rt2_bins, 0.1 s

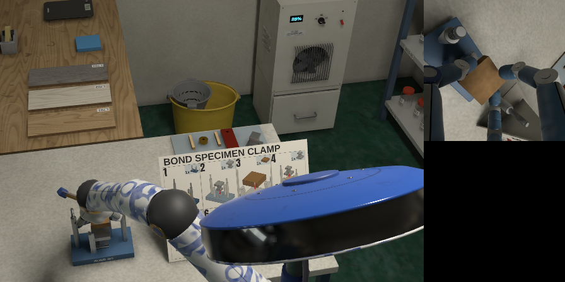R 677 35 141, 49 -30 -82, -7 -95 31, 40, tips 0 -34 147, 13 8 141, -30 18 147. Base. Camera -366 603 1362, 56 -53 -64, -67 -74 2

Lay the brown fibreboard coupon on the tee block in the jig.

0 129 129 125 129 128 126 211 128 128 128 128 128 128 128 128 128 128 128 128
